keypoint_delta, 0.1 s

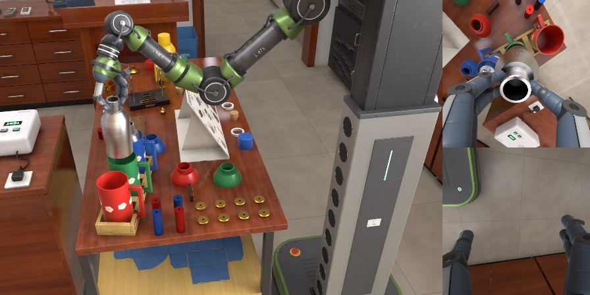R 586 1046 1691, -6 98 21, -29 -21 93, 126, tips 0 -75 146, 12 74 147, -12 74 147. L -338 657 1207, 1 100 1, -57 1 -82, 31, tips 0 25 144, 12 -24 146, -12 -22 146. Base. Camera 1795, -1 57 83, 100 1 0

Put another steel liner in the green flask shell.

L498514500511500514494499489t500469486i500526490m500526489
